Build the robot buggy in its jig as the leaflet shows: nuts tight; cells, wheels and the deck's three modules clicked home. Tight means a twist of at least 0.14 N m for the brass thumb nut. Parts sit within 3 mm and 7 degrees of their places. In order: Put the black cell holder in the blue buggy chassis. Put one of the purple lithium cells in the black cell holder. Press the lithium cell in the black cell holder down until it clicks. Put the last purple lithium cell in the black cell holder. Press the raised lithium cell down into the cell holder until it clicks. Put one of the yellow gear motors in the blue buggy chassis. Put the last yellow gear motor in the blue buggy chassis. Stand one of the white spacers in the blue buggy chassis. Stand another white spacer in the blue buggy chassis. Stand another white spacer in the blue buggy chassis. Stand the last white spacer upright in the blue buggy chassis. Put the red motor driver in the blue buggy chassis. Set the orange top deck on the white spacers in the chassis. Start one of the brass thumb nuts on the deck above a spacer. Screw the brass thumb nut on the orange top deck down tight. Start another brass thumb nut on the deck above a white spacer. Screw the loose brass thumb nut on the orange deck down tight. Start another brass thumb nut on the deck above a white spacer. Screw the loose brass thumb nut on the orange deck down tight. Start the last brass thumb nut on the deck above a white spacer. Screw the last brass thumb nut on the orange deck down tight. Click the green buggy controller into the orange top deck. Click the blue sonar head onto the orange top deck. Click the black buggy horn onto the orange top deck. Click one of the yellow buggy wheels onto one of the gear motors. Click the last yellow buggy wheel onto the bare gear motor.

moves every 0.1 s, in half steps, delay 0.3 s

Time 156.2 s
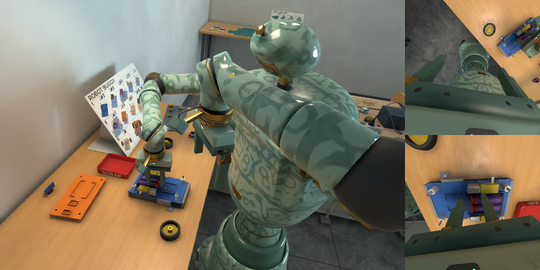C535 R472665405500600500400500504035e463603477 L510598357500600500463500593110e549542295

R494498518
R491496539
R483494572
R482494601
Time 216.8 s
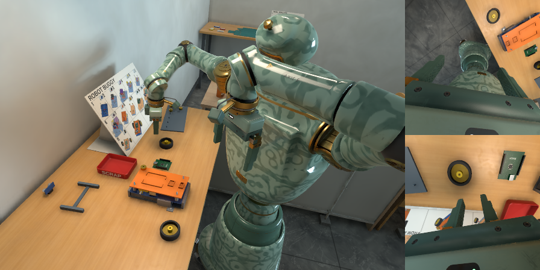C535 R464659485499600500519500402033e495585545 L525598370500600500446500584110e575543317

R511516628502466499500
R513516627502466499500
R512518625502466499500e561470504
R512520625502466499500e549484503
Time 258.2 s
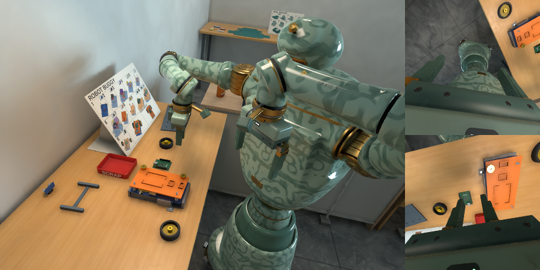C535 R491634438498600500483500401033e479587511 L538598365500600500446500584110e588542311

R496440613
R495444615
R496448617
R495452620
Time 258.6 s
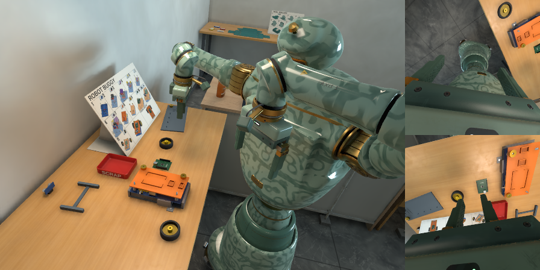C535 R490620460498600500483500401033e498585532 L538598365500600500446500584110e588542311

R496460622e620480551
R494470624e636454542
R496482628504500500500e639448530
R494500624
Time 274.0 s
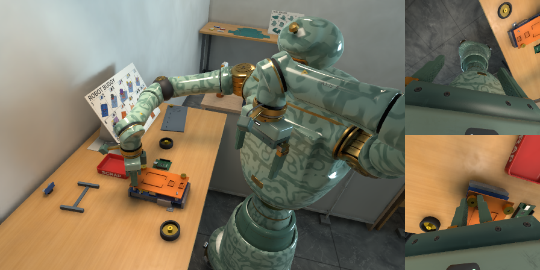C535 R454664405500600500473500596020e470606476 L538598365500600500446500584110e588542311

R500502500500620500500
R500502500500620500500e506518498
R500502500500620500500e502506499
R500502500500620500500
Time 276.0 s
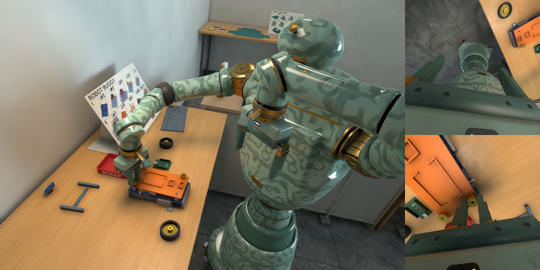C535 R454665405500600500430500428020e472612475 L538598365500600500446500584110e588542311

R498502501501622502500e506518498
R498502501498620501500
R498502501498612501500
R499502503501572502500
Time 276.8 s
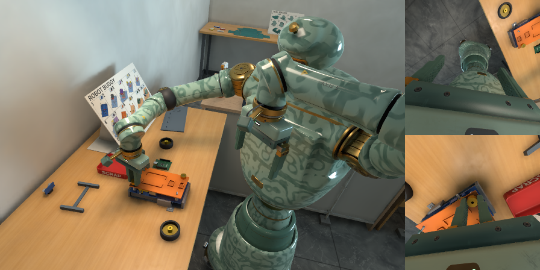C535 R454665405500600500417500556020e474617475 L538598365500600500446500584110e588542311

hold
R500500500
hold
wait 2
R499500503500452500510
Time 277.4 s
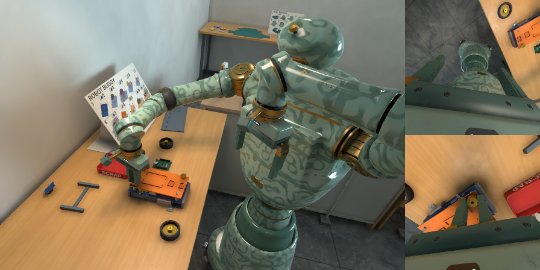C535 R454665405500600500418500557020e474617474 L538598365500600500446500584110e588542311

R499502503500404500507
R501500502500380500500
R500498500500380500500
R500498500500380500500
R500500500500380500500
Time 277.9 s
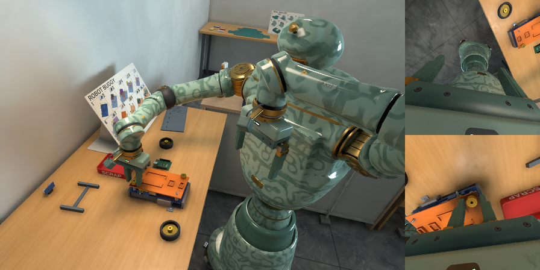C535 R454665405500600500401500517027e472613475 L538598365500600500446500584110e588542311

R500500500500378500500
R500498500500378500500
R502498499500380500500
R502498499500380500500
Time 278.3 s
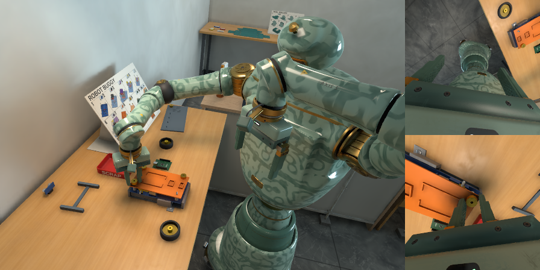C535 R454665405500600500424500435027e471608476 L538598365500600500446500584110e588542311

R502498499500380500500
R500498500500380500500
R500498500500380500500
R500500500500378500500
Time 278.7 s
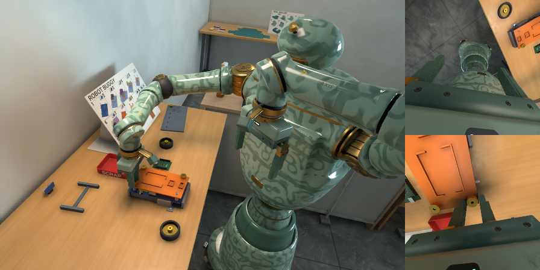C535 R454665405500600500501500400027e470602475 L538598365500600500446500584110e588542311

R502500499500378500500
R502498499500378500500
R502498499500380500500
R503498501500380500500
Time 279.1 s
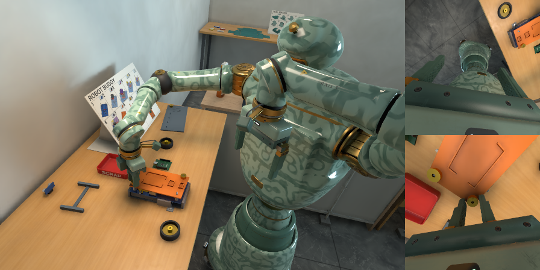C535 R454665405500600500577500436027e469598475 L538598365500600500446500584110e588542311

R501498502500380500500
R500498500500380500500
R502500499500380500500
R502500499500380500500
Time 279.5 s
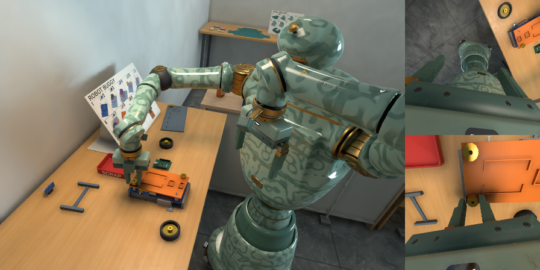C535 R454665404500600500599500517027e469594474 L538598365500600500446500584110e588542311

R503500501502378499500
R501498502502380499500
R501498502500378500500
R500498500500378500500
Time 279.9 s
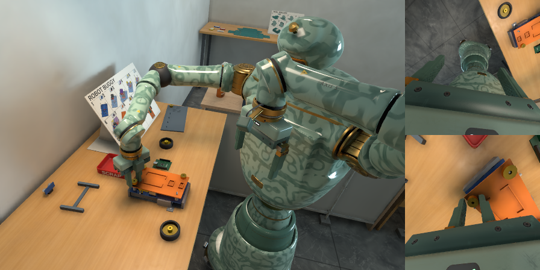C535 R454665404500600500541500591027e468590473 L538598365500600500446500584110e588542311

R501500502500380500500
R500498500500388500500
R501498502500428500500
R500498500
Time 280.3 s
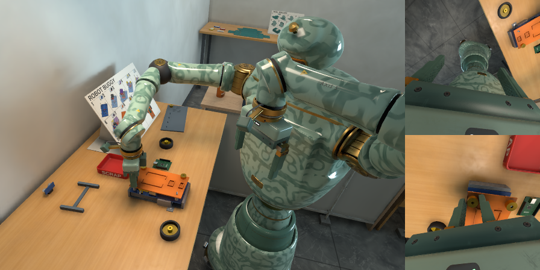C535 R454665405500600500465500594027e468587472 L538598365500600500446500584110e588542311

hold
hold
R503500501500548500486
R503500501500596500500
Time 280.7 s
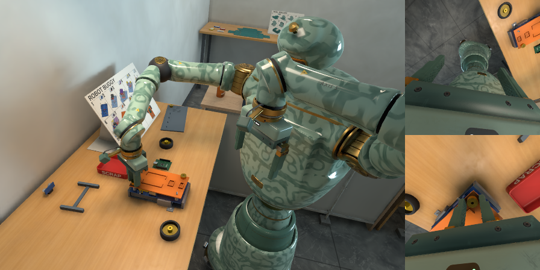C535 R454665405500600500430500571027e468586472 L538598365500600500446500584110e588542311

R501500502500620500500
R501500502499622498500
R500500500499620498491
R500500500500622500500
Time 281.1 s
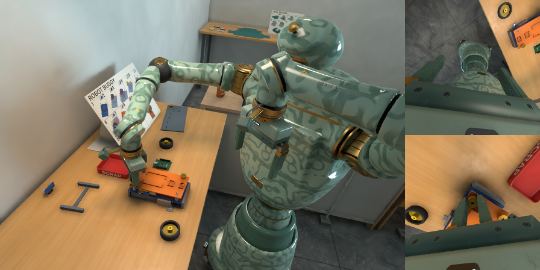C535 R454665405499600500466500594020e468588473 L538598365500600500446500584110e588542311

R500500500500620500500
R500500500500622500500
R500500500500620500500
R501500502500620500500e501524508
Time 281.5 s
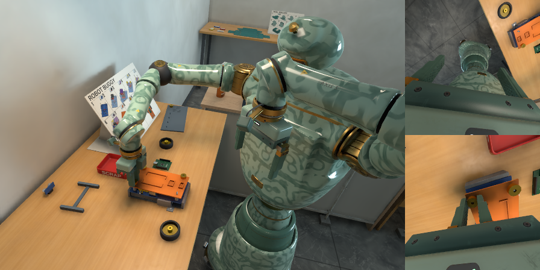C535 R454665405500600500560500580020e468591473 L538598365500600500446500584110e588542311

R500500500500622500500
R500500500500622500500
R500500500498620501500
R500500500498622501500
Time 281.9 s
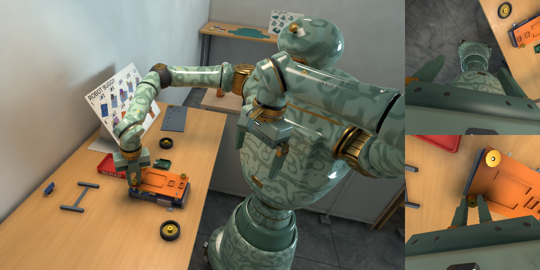C535 R454665405500600500599500517020e469595474 L538598365500600500446500584110e588542311

R500500500500620500500
R500500500500620500500
R500500500500620500500
R498500501500622500500
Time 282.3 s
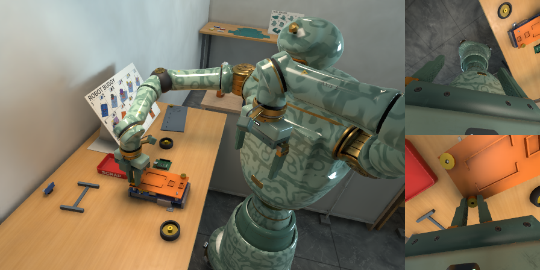C535 R454665405500600500576500435020e469599475 L538598365500600500446500584110e588542311

R498500501500620500500
R498500501500622500500
R498500501500620500500
R499500503501620502500
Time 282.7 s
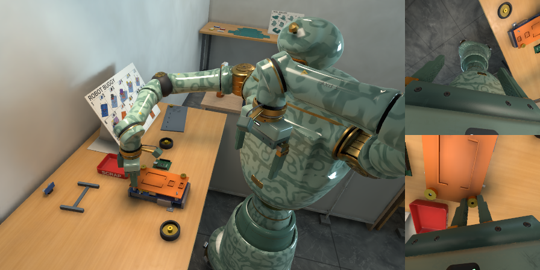C535 R454665404500600500499500400020e470604476 L538598365500600500446500584110e588542311

R499500503501620502500
R499500503500620500500
R500500500498622501500
R500500500498622501500
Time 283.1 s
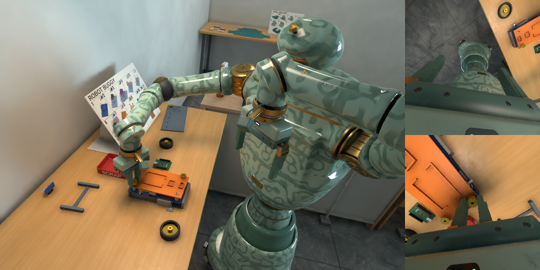C535 R454665405500600500424500436020e471609476 L538598364500600500446500584110e588542311

R500500500500620500500
R500500500500612500500
R498500501500574500500
hold
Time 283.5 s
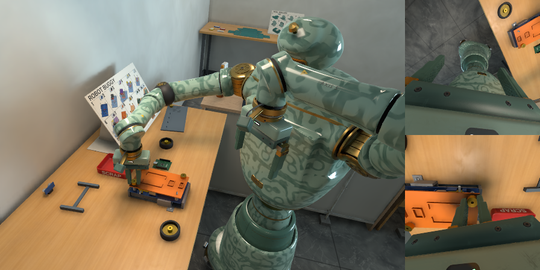C535 R454665405500600500402500517019e473614475 L538598365500600500446500584110e588542311

hold
hold
R500500500500500500500
hold
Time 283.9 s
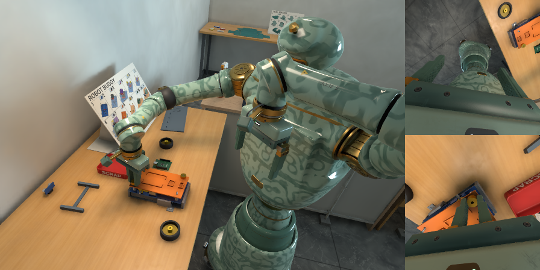C535 R454665405500600500418500557019e473616475 L538598365500600500446500584110e588542311

hold
hold
R500500500500500500500
hold
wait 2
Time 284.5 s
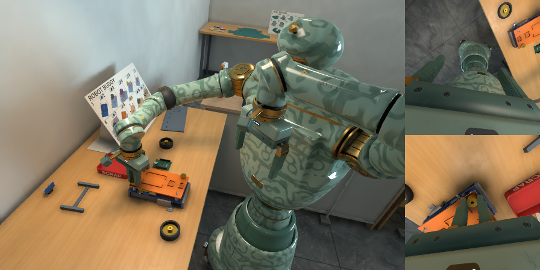C535 R454665405500600500419500558019e473616475 L538598365500600500446500584110e588542311

R500500500500448500510
R498500501500400500508
R498498501500380500500
R500498500500378500500
R502498499500378500500
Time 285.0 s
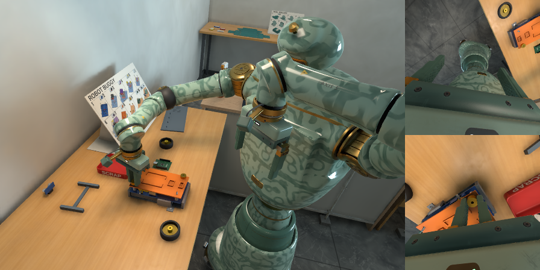C535 R454665405500600500407500538029e472614475 L538598365500600500446500584110e588542311

R502498499500380500500
R500498500500380500500
R501498502500380500500
R501500502500380500500
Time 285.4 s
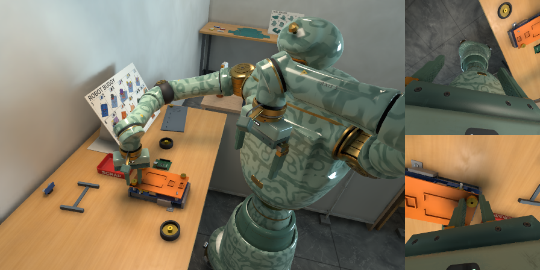C535 R454665405500600500417500444027e471608475 L538598365500600500446500584110e588542311

R502500499500380500500
R500498500500380500500
R500498500500380500500
R500498500500378500500
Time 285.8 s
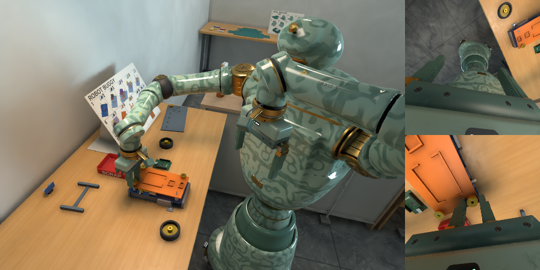C535 R454665405500600500479500402027e470603475 L538598365500600500446500584110e588542311

R502498499500380500500
R502498499500382500500
R502500499500378500500
R502498499500378500500
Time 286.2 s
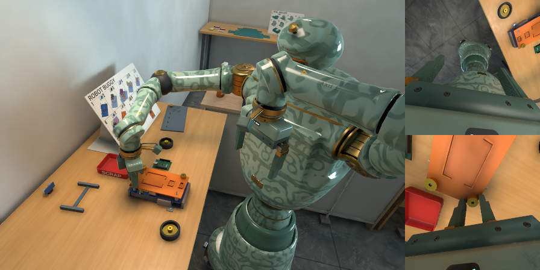C535 R454665405500600500561500421027e469598475 L538598365500600500446500584110e588542311

R500498500500378500500
R503498501500380500500
R503500501500380500500
R501500502500380500500
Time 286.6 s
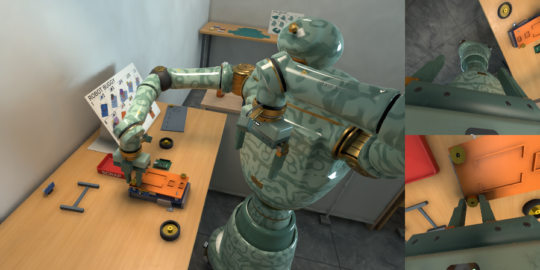C535 R454665404500600500600500496027e469594474 L538598365500600500446500584110e588542311

R500498500500378500500
R500498500500380500500
R502498499500380500500
R503498501502378499500
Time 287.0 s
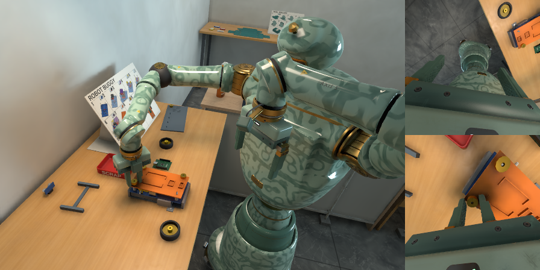C535 R454665405500600500568500574027e468591474 L538598365500600500446500584110e588542311

R501498502502380499500
R500500500500380500500
R500500500500386500500
R501498502500426500500
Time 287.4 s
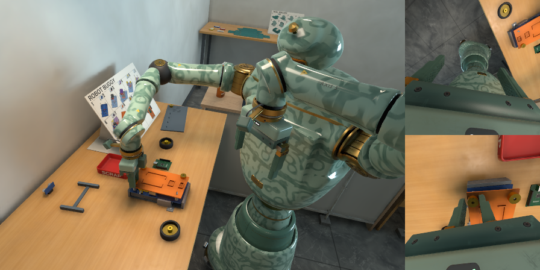C535 R454665405500600500477500597027e468587472 L538598365500600500446500584110e588542311

R500498500
R503500501500496500500
hold
hold
